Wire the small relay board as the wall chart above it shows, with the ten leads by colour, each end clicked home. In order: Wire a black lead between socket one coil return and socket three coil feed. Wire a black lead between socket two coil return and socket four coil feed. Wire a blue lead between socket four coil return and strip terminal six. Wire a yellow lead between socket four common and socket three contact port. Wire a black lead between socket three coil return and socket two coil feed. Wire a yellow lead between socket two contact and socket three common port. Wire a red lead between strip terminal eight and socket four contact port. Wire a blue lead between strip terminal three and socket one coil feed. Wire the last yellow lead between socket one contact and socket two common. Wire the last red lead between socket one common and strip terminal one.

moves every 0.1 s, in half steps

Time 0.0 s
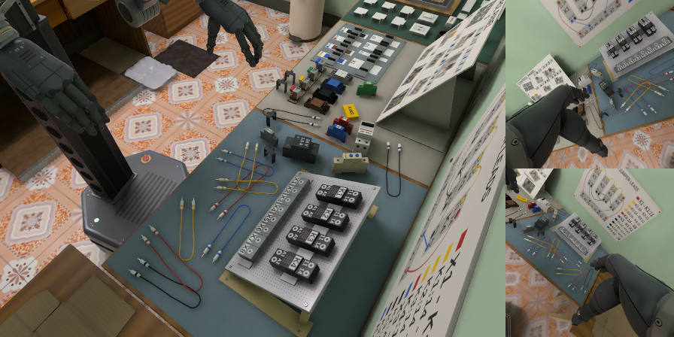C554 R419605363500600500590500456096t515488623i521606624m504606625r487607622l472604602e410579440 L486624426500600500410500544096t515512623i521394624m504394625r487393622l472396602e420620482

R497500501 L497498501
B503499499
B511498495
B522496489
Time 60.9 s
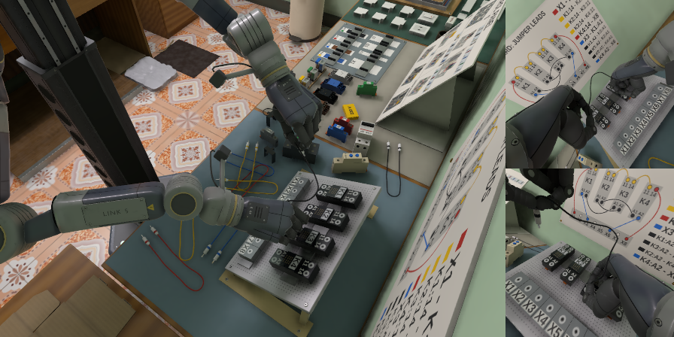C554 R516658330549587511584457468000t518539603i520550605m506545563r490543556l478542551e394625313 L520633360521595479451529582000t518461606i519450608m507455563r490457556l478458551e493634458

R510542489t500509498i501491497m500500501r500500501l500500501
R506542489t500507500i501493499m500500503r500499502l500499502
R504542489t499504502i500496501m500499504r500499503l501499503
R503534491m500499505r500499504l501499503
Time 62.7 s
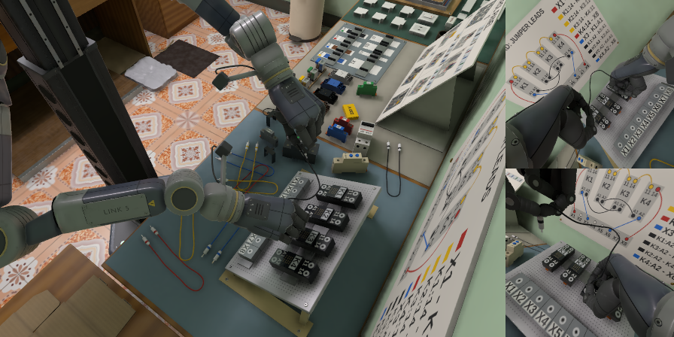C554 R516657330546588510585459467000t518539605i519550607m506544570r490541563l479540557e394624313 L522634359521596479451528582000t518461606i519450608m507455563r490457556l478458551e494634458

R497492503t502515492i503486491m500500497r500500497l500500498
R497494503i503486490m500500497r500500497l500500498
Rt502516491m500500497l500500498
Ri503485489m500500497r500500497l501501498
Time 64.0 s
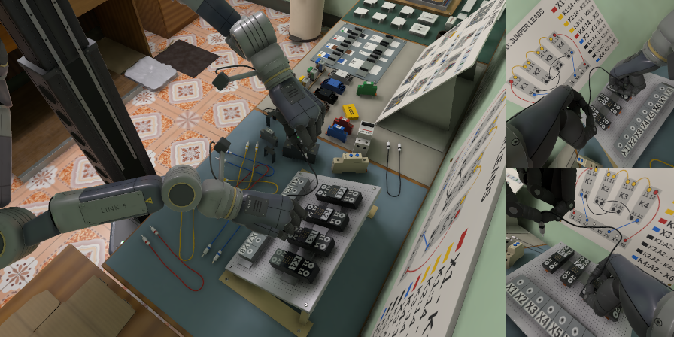C554 R515655331546588510585459467000t517541607i519551609m507545562r490543556l478542551e393624312 L522634359521596479451528582000t518461606i519450608m507455563r490457556l478458551e494634458

R497492503t503517489i504483486
R499496502t503515489i504484487
R499496504t501510493i502491491m500500502r500499502l500499501
Rt501498497i500504496m500499506r500498506l500499503
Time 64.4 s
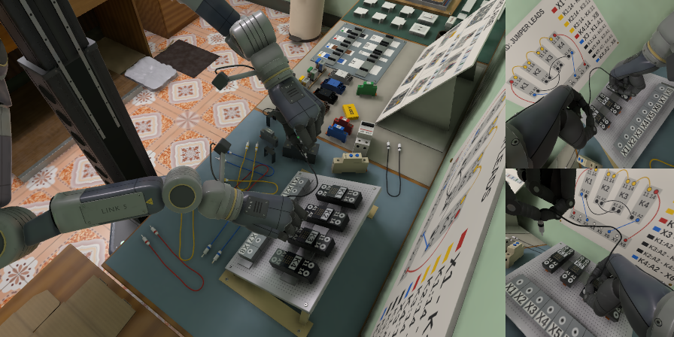C554 R516656330547588510585459467000t517541607i519551609m507545563r490542556l478542551e393624313 L521634359521596479451529582000t518461606i519450608m507455563r490457556l478458551e493634458

Rt500490499i498513498m500497508l501497506
Rt500488500i498514499m500499508l501498507
Rt500488501i498512501m500498504r500500502
Rt500495501i499504501m500500502r500500502
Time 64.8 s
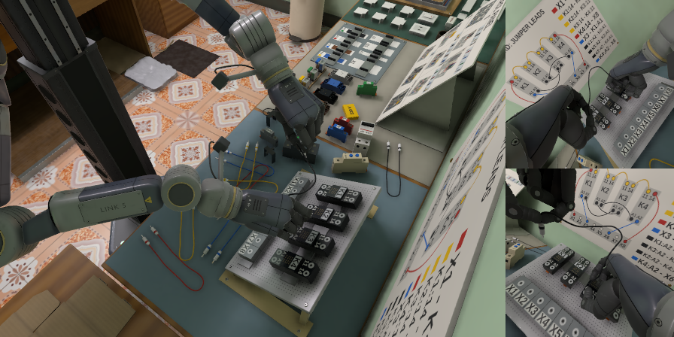C554 R515655331547588511585458467009t517530606i518565607m507543572r490541562l479539558e393624313 L521634359521596479451529582000t518461606i519450608m507455563r490457556l478458551e493634458

Rt500499500m500501503r500500502l500500502
Ri500499500r500500502
R497504503t500501500r500500502
R495506502497502501500r500500502
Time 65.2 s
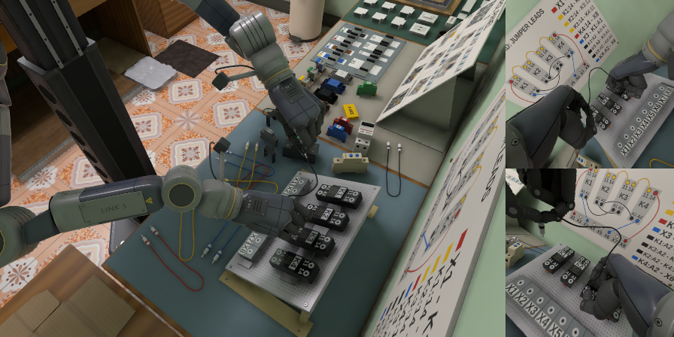C554 R515656331547588511585459467011t518529606i517565608m507544574r490541564l478539560e393624313 L521634359521596479451529582000t518461606i519450608m507455563r490457556l478458551e493634458

R497504503
hold
hold
hold
R500502500
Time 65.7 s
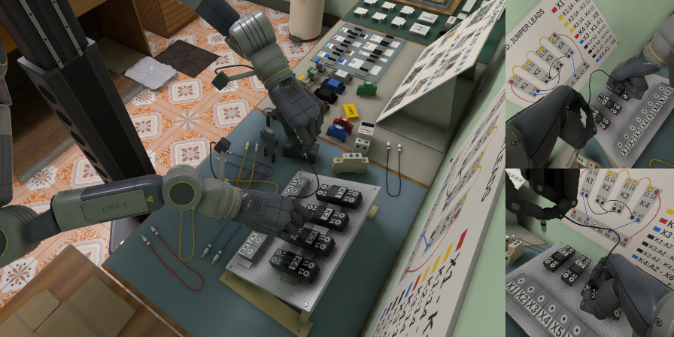C554 R515656331546588509585459467011t518529607i517565608m507544574r490540566l478539560e393625313 L521634359521596479451529582000t518461606i519450608m507455563r490457556l478458551e494634458

R500504500
R500504500
hold
hold
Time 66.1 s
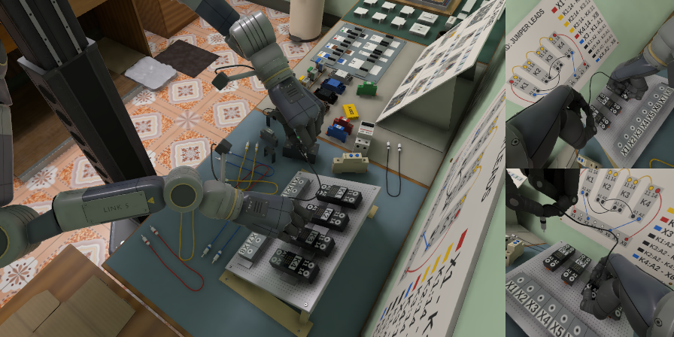C554 R516657331546588509585459467011t518529607i517565608m507544574r490540566l478539560e393626314 L521634359521596479451529582000t518461606i519450608m507455563r490457556l478458551e494634458

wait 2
Rt500504500i501496500
R500498500t500505500i501495500
hold
Ri500495500
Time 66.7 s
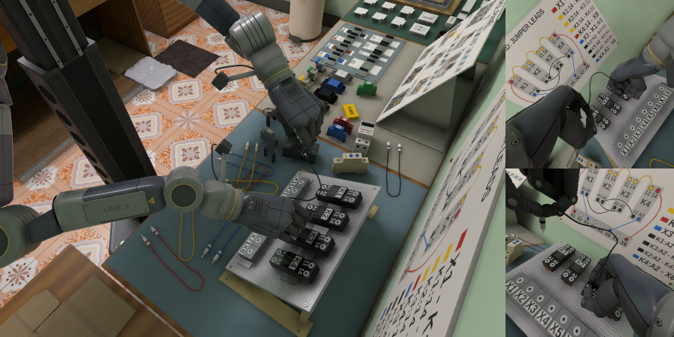C554 R516657331546588509585459467004t518533607i518560608m507544574r490540566l478539560e393625314 L521634359521596479451529582000t518461606i519450608m507455563r490457556l478458551e494634458

Ri500495500
Rt500501500i500495500
Rt500502500i501495500
Rt500503500i501495500
